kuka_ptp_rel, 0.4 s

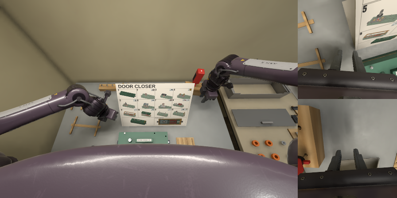R joints 89 50 -124 83 -56 4 34, 496 -338 121, 0 0 -100, -100 -1 0, 30. L joints 40 62 -70 118 -63 -35 110, 378 208 128, 19 -9 -98, -36 -93 1, 25. Torso joints 926. Base. Head 0 60. Camera 122 0 769, 50 0 -87, 0 -100 0

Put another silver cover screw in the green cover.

R: PTP_REL {A1 0.15, A2 0.11, A3 0.02, A4 0.22, A5 -0.12, A6 -0.06, A7 0.06}
L: PTP_REL {A1 7.55, A2 -4.23, A3 2.43, A4 -14.84, A5 -4.66, A6 6.95, A7 -0.42}
SET_torso({t1 -0.8})
